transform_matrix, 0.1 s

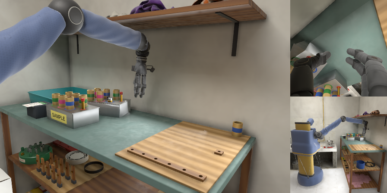R 522 -1074 164, 4 10 -99, -97 26 -1, 46, tips 0 -35 176, 15 34 178, -15 34 178. Base. Camera -522 -526 372, 85 -49 -19, -50 -87 2
matrix: -0.254 -0.967 0.036 0.522 -0.961 0.256 0.103 -1.074 -0.109 -0.009 -0.994 0.164; gripper: 0.046; thumb: 0.000 -0.035 0.176; index: 0.015 0.034 0.178; middle: -0.015 0.034 0.178
base: 0.000 0.000 0.000

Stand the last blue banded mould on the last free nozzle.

matrix: -0.264 -0.965 0.014 0.476 -0.963 0.264 0.052 -1.105 -0.054 0.001 -0.999 0.158; index: 0.015 0.033 0.178
